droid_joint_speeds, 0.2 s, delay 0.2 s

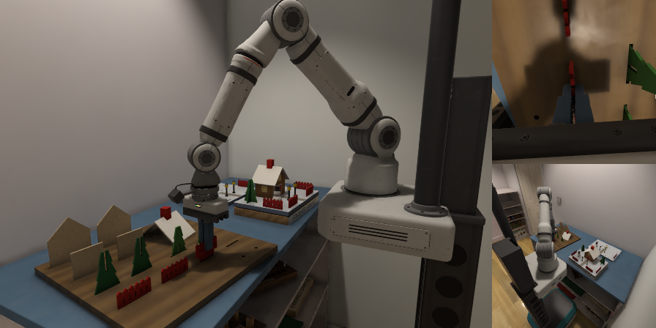R joints -46 41 112 1 28 -36, 402 357 55, 0 0 -100, 99 -14 0, 3. Torso joints 601. Base. Camera -17 958 387, 45 -88 -17, -89 -45 0

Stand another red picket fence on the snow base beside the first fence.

[0.42, -0.39, 0.28, 0.00, 0.10, -0.46, 1.00, 0.000, 0.000, 0.000, 0.00]
